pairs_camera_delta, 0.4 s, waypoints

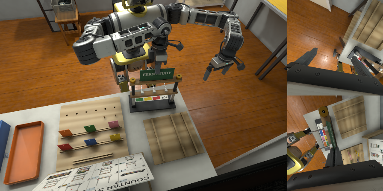R 65 -119 779, -1 67 74, 13 74 -67, 3. L 376 -108 868, -3 56 82, -92 31 -24, 110. Base. Camera 898, 3 -56 -83

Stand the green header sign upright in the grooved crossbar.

R: position x=+1 y=+8 z=-1 rotation rx=+6.8 ry=-0.8 rz=+0.8 grip=-3 | L: position x=+0 y=+0 z=+0 | base forward=+0 left=+0 turn_left=+0.0
